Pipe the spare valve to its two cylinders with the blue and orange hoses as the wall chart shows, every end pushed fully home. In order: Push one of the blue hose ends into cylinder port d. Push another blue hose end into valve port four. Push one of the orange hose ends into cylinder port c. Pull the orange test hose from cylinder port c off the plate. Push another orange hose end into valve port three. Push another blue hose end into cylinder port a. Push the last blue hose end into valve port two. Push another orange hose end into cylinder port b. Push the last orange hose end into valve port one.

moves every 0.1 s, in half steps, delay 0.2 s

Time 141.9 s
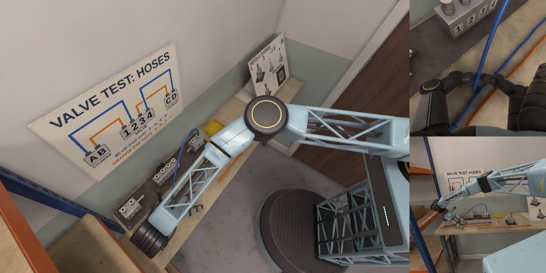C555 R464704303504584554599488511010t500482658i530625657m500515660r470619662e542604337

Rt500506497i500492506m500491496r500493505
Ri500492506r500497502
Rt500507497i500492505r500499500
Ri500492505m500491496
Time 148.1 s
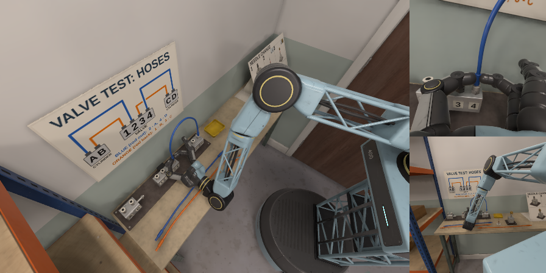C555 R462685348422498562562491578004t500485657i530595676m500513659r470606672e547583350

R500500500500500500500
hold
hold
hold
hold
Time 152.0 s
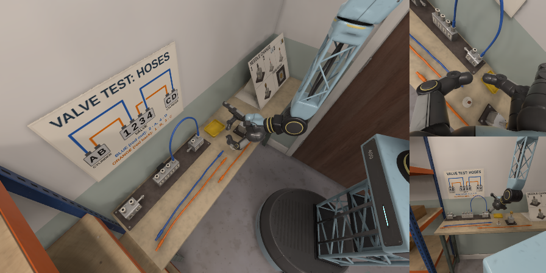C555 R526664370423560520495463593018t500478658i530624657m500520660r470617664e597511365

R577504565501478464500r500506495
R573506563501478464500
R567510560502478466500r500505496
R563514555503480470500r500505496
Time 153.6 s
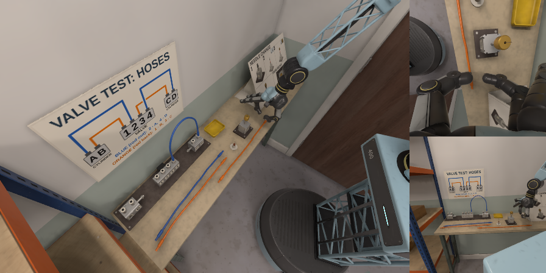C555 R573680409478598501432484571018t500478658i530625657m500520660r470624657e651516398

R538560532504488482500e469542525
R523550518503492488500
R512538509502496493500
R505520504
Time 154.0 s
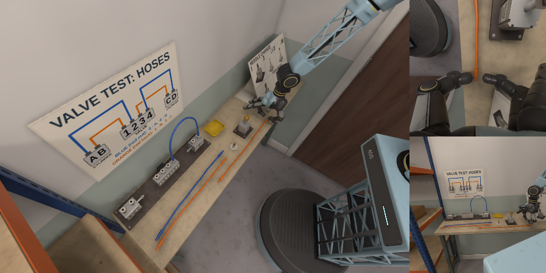C555 R585695419495600501422495562018t500478658i530625657m500520660r470624657e647525405

hold
hold
hold
hold
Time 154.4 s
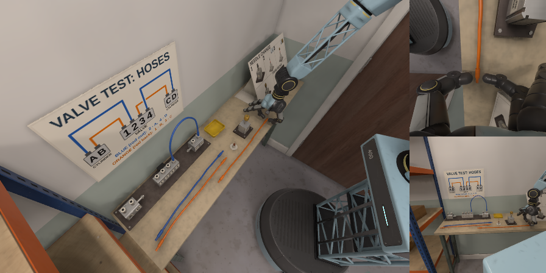C555 R586699419497600502421496561018t500478658i530625657m500520660r470624657e644529407

R502512503
R504524509498498501500
R503532508
R502530506
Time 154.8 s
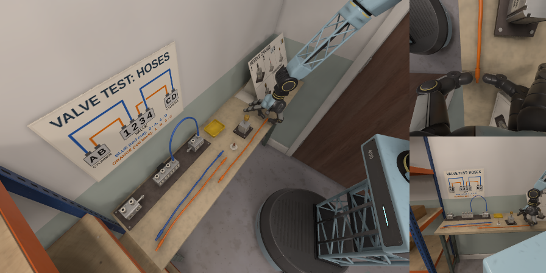C555 R586700420497600502421496561018t500478658i530625657m500520660r470624657e643529407

R502526499
R500520500
hold
R500504500
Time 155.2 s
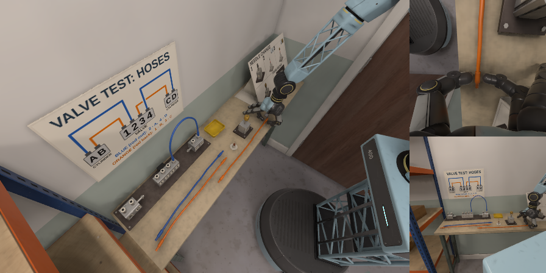C555 R587706421497600501420497560018t500478658i530625657m500520660r470624657e642534410

Re505504504
hold
hold
hold
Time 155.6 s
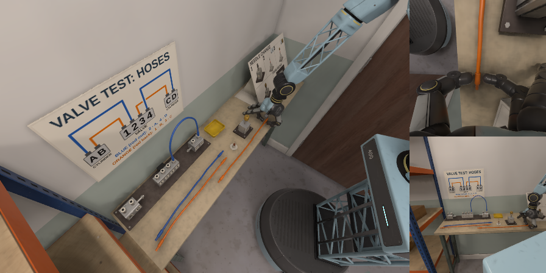C555 R587707421497600501420496560018t500478658i530625657m500520660r470624657e641535411

Rt500503500m500496500
Rt500504500m500495500
Rt500504500m500495500
Rt500504500m500495500
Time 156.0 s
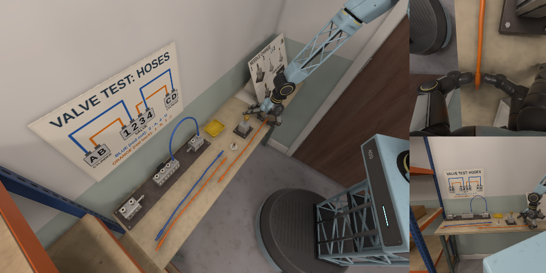C555 R587707421497600501420496560015t500479658i530625657m500518660r470624657e642535411

Rm500495500
Rt500498500m500499499
Rt500501499i500498502m500496497r500498502
Rt500503498i500494505m500492495r500493506
Rt500504498i500493506
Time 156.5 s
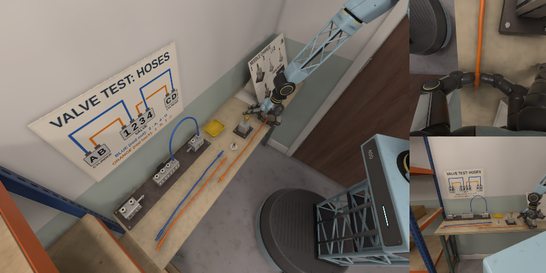C555 R587707421496600501420496560007t500483658i530625657m500514661r470624657e642535411

Rt500503498i500493506m500496498r500492506
Rt500503499i500493506m500497499r500492506
Ri500496503
Ri500500499m500497499r500495503
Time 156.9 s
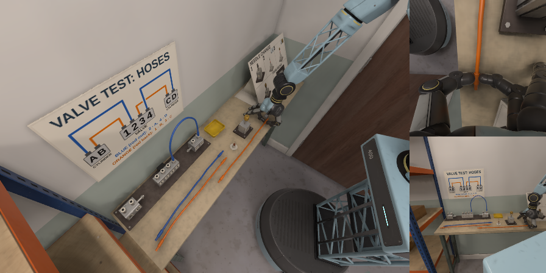C555 R587707421496600501420496560006t500482657i530619662m500512659r470619662e641535411

Ri500502498m500496499r500497502
Rt500503499i500499501
R499496498i500497502r500499501
R496478495499502506500i500498501r500501500
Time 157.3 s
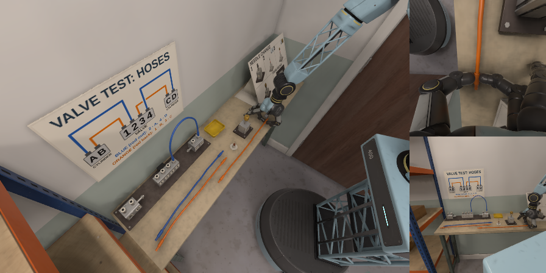C555 R587707421496600502420496560006t500483657i530615664m500512660r470613666e641535411

R494456492501502512500t500503499i500502499r500502499
R491436487504504522500m500495498r500503498
R484428482504504529500r500504497
R486438481503504528500i500501499
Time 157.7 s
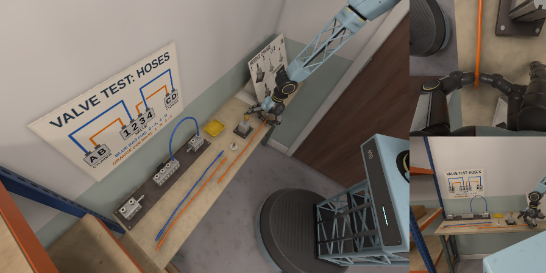C555 R586703420493600502421493561006t500483657i530614665m500512660r470615665e644531409

R489456486504502522500t500504499i500503498r500503497e499452461
R489468488501502519500i500502498m500495498r500502498e481462464
R489472485499502516500t500504498i500500499m500494497e460462455
R488462487501504519500t500505498i500499501m500493496r500503497e439454441
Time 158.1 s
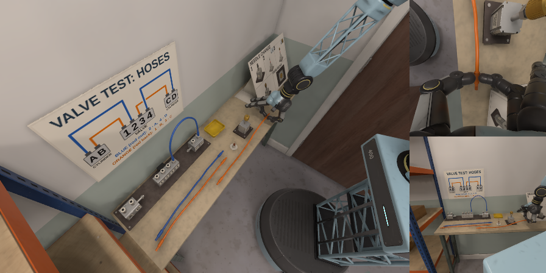C555 R583691417477597505425479562004t500483658i530617664m500511660r470619662e645518399

R481448477502502526500t500505497i500497502m500492495r500503497e447450435
R471428477504504536500e474450437
R469422471504504539500t500506497i500498501m500490495r500504497
R467424469502504540500t500507496i500498501m500489494r500504497
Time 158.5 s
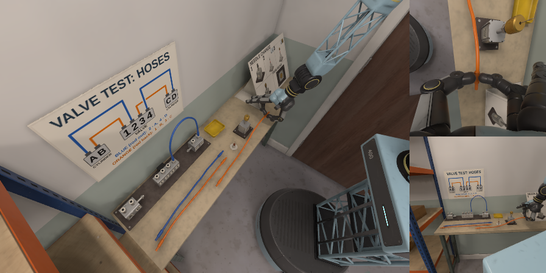C555 R580683414462592506430467563004t500484658i530618663m500511660r470615665e636509388

R461424467500502540500
R454424462498500541500t500508495i500497502m500488493r500501499
R448422459497498540500
R442422455494498539500t500509495i500497502m500486492
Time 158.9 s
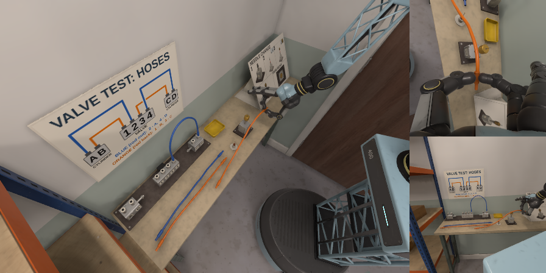C555 R572667408439579509443448564004t500484658i530614665m500511660r470617663e638501380

R437424455492496536500r500498501
R434428451492492533500t500510494i500498502m500485491r500497502
R432432451490490530500i500498502m500484491r500496503
R429434451489490528500i500498502m500484490r500494504
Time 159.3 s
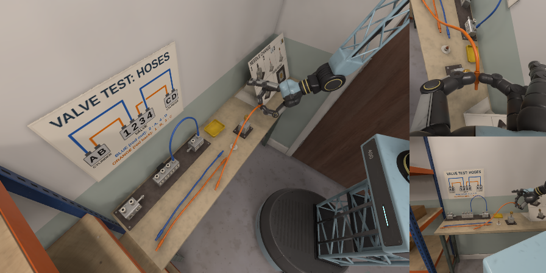C555 R560650399421561507458438566004t500484658i530611667m500511660r470616664e642497376

R426438450489490525500
R422442448489488523500t500512493i500498501m500482489
R421446446487488519500i500499500r500496502
R418448446486486518500t500512492i500499500m500481488
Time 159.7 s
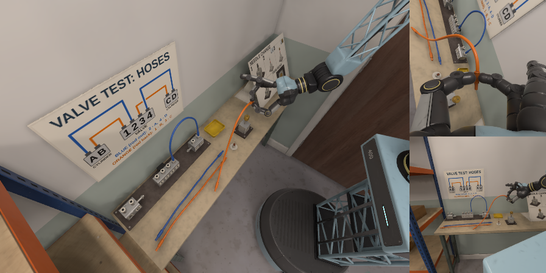C555 R548638390412547499465435567004t500484658i530610669m500511661r470611667e641496373

R417452444486486515500t500513492i500498501m500480487r500497502
R417458444487488512500
R414462444488488511500t500514491i500497502m500479486r500498501
R415466441487488509500
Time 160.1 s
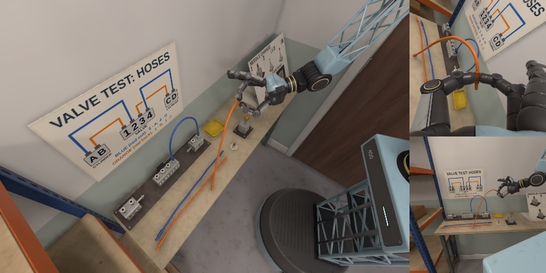C555 R530626377407534486467437570004t500484659i530608669m500511661r470607670e638496372

R412472441486490508500i500497502m500478485r500497501
R411478439488492507500t500515490i500497501m500477485r500498501
R411486436488496507500
R411494436487502509500t500516489i500498501m500476483r500498501
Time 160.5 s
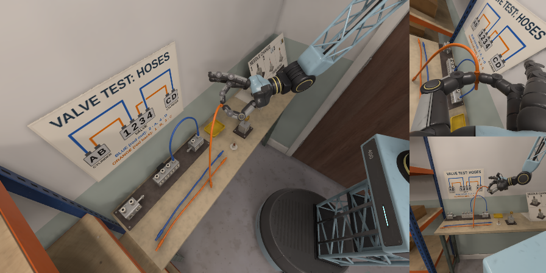C555 R512619365407527476465442573004t500484659i530605671m500511661r470604671e630498372

R414508437487510512500
R423518442486520515500i500498501m500475482r500497502
R441526454487528517500t500517488i500497502m500474481
R462530468490534517500
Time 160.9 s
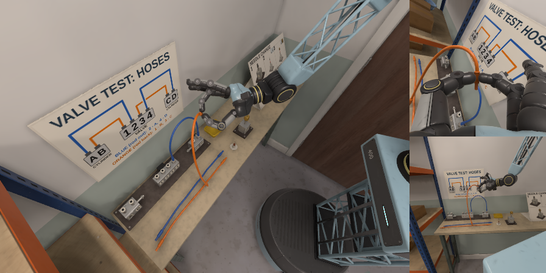C555 R494617352405519474468447578004t500484659i530602673m500511661r470602672e618504374

R479532481493536518500t500518488i500498501m500473481r500497501
R486534488493538518500
R491536492493538518500t500519486i500497501m500472479r500497501
R494536495493538518500
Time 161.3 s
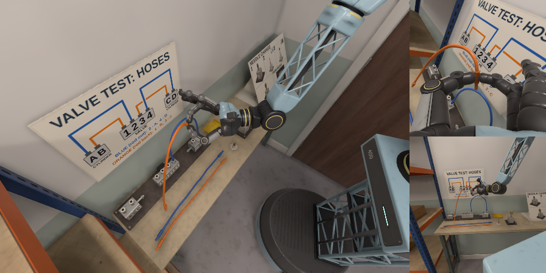C555 R484622345400506493491451587004t500484659i530599674m500511661r470599674e602515375

R498536497492538516500t500520486i500497501m500471479r500498501
R500536500492538516500
R502538503492538516500
R501540504492538516500
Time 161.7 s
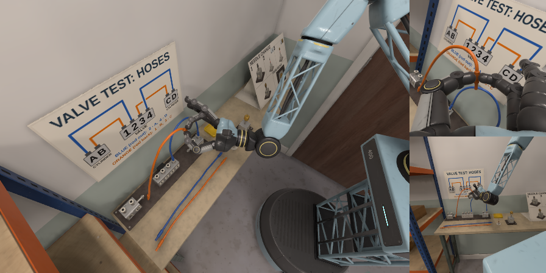C555 R482628344402495518518457588004t500484659i530596675m500511661r470597675e586530376

R503542508492538516500
R504544512492538516500e444606501
R506548515491536514500
R507550520488534514500
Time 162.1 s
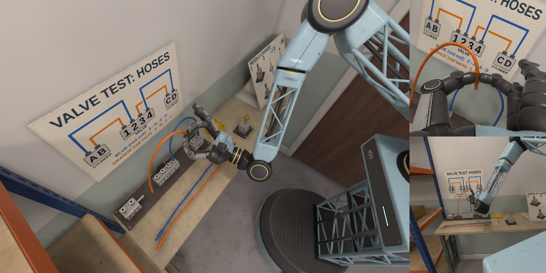C555 R482635346410487542544466583004t500484659i530595676m500511661r470596675e573548376

R507548520488530511500e466574490
R508544521489526508500e458522449
R508542524488522507500e453490423
R508550534484524509500e463504443
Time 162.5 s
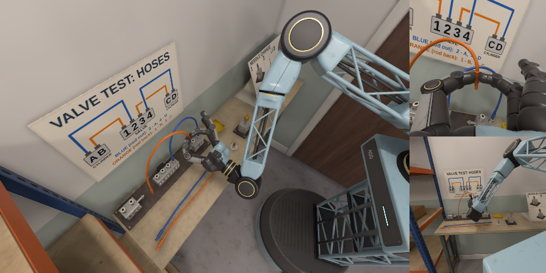C555 R484645350424484563565477573004t500484659i530595676m500511661r470596675e565567376

R510568550478528507500e480534483
R510582565474526505500e486534491
R507578564475520503500e486514481
R501566559480512503500e483496467
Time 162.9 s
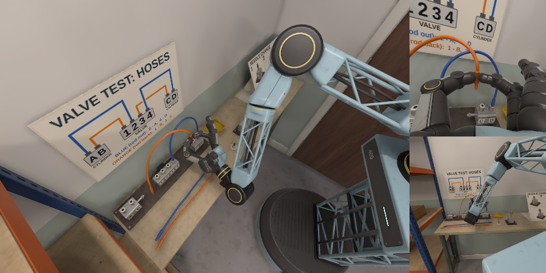C555 R486656357436488576577488563004t500484659i530595676m500511661r470596675e557570366

R496554555484508502500e490498480
R492538543490504500500
R493528530493502498500
R495512516
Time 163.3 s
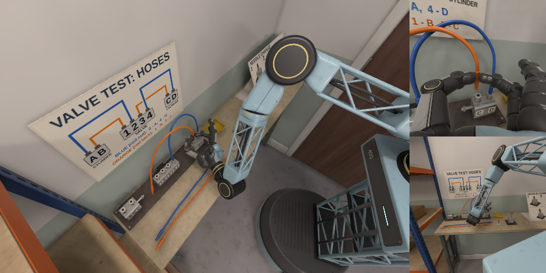C555 R486671370444497583583499556004t500484659i530595676m500511661r470596675e554571361

hold
hold
hold
hold
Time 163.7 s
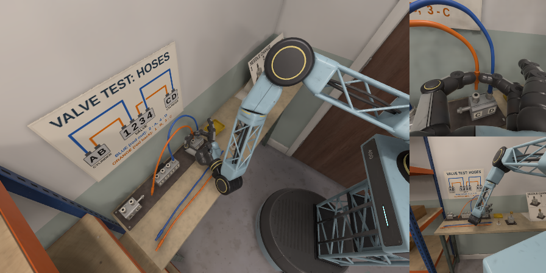C555 R485675374445500583583500555004t500484659i530595676m500511661r470596675e555573363

hold
hold
hold
hold
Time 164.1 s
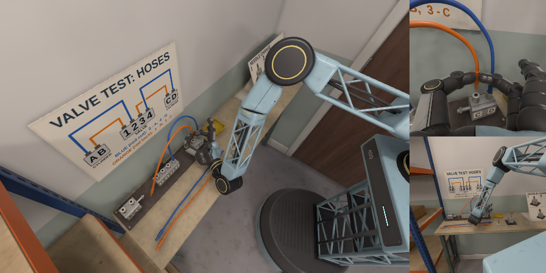C555 R485674374445500583583500555004t500484659i530595676m500511661r470596675e555573363

hold
hold
R497508502505500504500
R496518505509500506500
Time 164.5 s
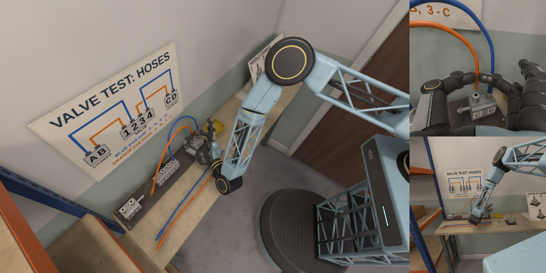C555 R485674374445500583583500555004t500484659i530595676m500511661r470596675e555573363

R496526505512500506500
R498524504509500506500
R498520501505500504500
R500518500
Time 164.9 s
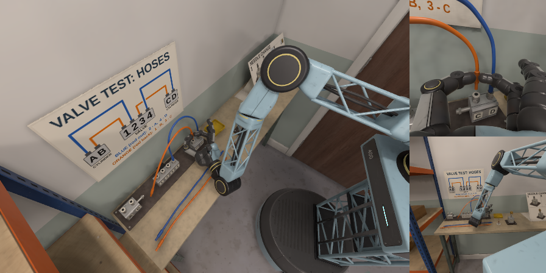C555 R484677375445494583583499555004t500484659i530595676m500511661r470596675e553578361

R501516502
R502514499
R503514498
R502516496
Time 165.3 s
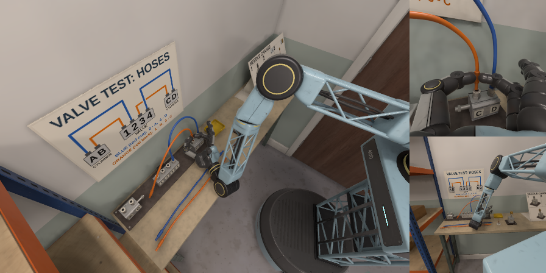C555 R484681375445491583583500555004t500484659i530595676m500511661r470596675e552583360

R502516496
R502518496
R500518497
R500520497
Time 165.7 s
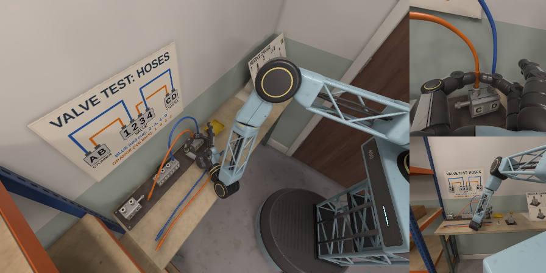C555 R485683374445491583583500555004t500485659i530595676m500512661r470596675e551585360

R500522500
R500522500
Rm500470477r500499501
hold
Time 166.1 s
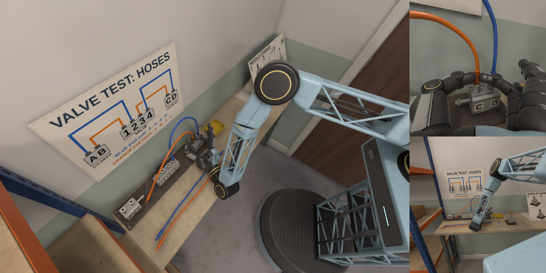C555 R485685374445491583583500555004t500485659i530595676m500512661r470596675e551587360

hold
hold
hold
hold
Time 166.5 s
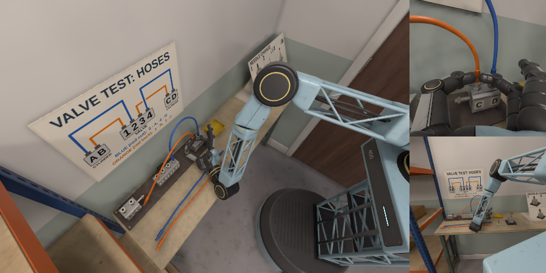C555 R485686374445491583583500555004t500485659i530595676m500512661r470595676e551588360

R500504500
R500498500
R498496501
R498494501
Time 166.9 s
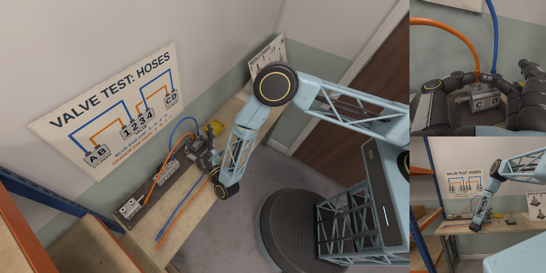C555 R485686374445491583583500555004t500485659i530595676m500512661r470595676e551588360

hold
hold
R500500500
hold
hold
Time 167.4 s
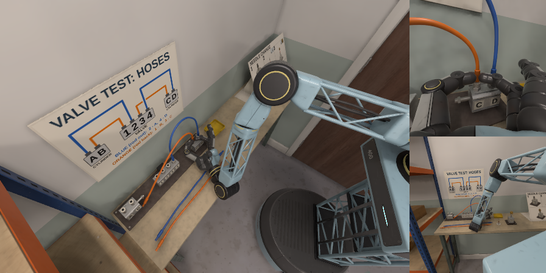C555 R485686374445492583583499555004t500485659i530595676m500512661r470595676e551587360

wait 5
Rt500514491m500477485
Rt500504497m500493496
Rt500499500m500500501
Rm500501500
Rt500499500
Rt500498500m500502500
Rt500496500i500502499m500505500r500502499
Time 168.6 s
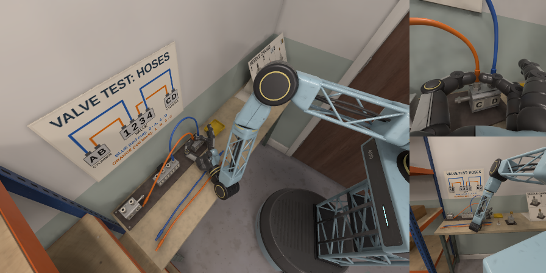C555 R485686374445492583583500555004t500484659i530595676m500512662r470595676e551588360

Rt500493499i500512494m500507499r500512494
Ri500520489m500507499r500517491
Rt500497499m500504499r500517490
Ri500515490r500515489
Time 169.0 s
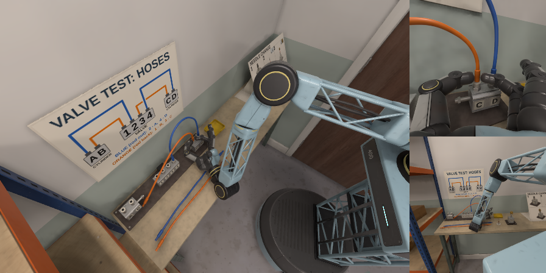C555 R485686374445492583583500555014t500480658i530601673m500517661r470601673e551588360

Ri500511491r500512490
Ri500509493r500510492
Rr500507495
R504498495i500503498r500504497
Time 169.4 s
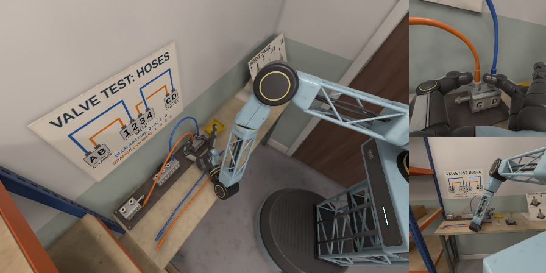C555 R485686374445492583583500555019t500478657i530620661m500520660r470619661e551588360

R515490479495500496500e494474482
R529484461490500493500e490444463
R541478445479502488500i500501499r500502498e490420450
R548480437471504484500e504414472
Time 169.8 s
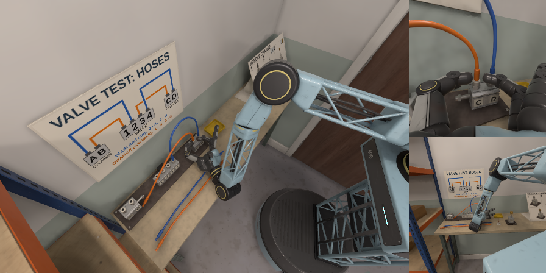C555 R486686373445493583583499555019t500478658i530624658m500520660r470623658e550586359

R545478432465506483500e517422500
R539478429462510486500e523434515
R528474423462514493500
R513470413464518499500
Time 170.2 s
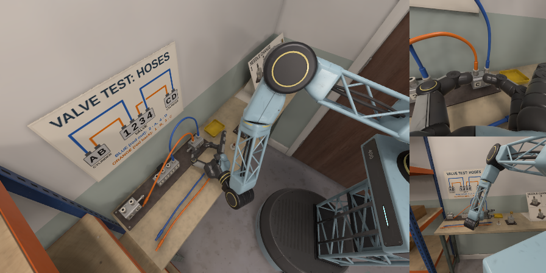C555 R496682359447516583584502554019t500478658i530623658m500520660r470623659e551570353

R495468412469524505500e498464467
R473466413474528512500e487470442
R454470417479530515500e481490440
R441476424480532517500e479496434
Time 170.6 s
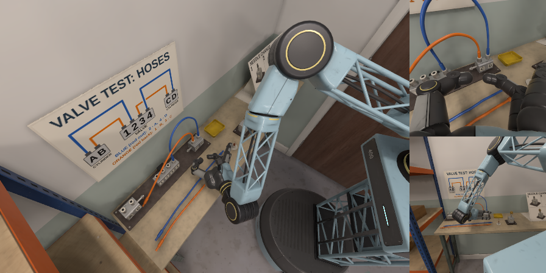C555 R498676342457535583590514540019t500478658i530623658m500520660r470623659e553561352

R427482434479530518500e479500434
R415486436479528518500
R406492443476528515500
R400500452473526515500
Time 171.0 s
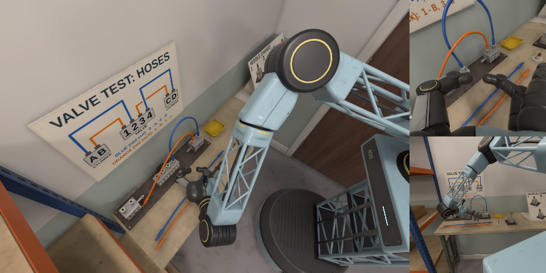C555 R485672326471543585594530517019t500478658i530623658m500520660r470623659e549559339

R396508460472524513500
R397514469472520513500
R407518484475514511500
R424522498479510508500
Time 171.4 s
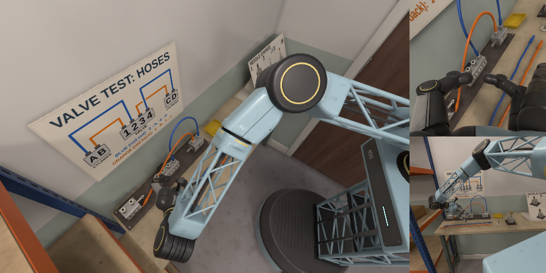C555 R465672316483556581592539492019t500478658i530623658m500520660r470623659e544567331

R450524510486506505500
R472522516492502503500
R488514514497498502500
hold
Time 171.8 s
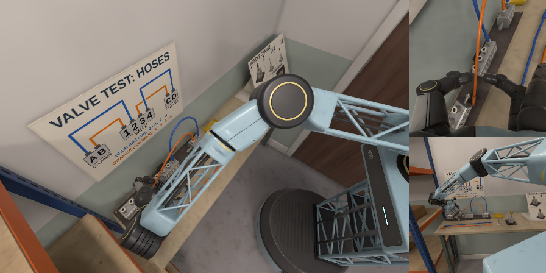C555 R452677316488565575589540479019t500478658i530623658m500520660r470623659e542577328

hold
hold
R497516512497498502500
R493530525494498505500
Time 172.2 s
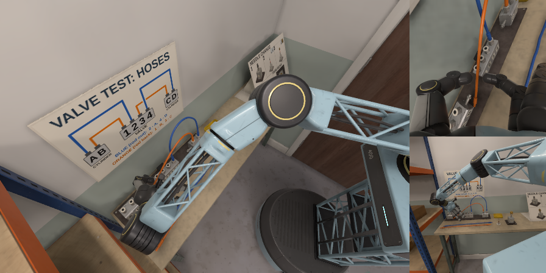C555 R451678317486566574589541480019t500478658i530623658m500520660r470623659e542578329

R493538535494498505500
R494532532495498504500
R495528526
R495522521
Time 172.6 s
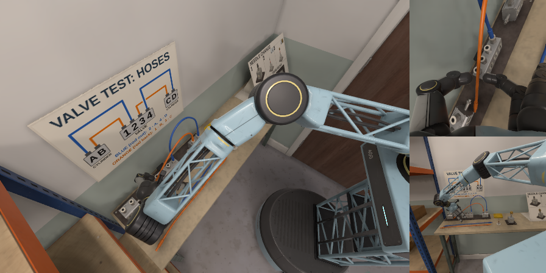C555 R449683322484568571588543479019t500478658i530623658m500520660r470623659e542580332

R498512511498500501500
hold
hold
hold
